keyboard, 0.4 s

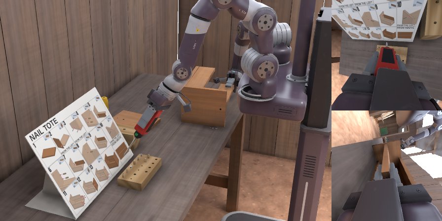R 298 818 2007, -31 0 -95, 0 -100 0, 20. L -68 700 1406, -54 84 -6, 40 32 86, 46. Base. Camera 1663, 0 42 91, 100 0 0

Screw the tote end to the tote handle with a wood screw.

R> x20 L> a7 w3 i1 q1 l7 x10
